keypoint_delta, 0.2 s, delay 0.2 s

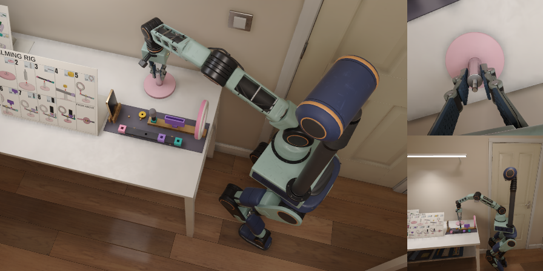R -154 1430 1003, 0 100 0, -95 0 30, 23. Base. Camera 1511, 2 89 45, 100 -2 0

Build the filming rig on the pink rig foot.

R501500497469500484530500516 B500500500
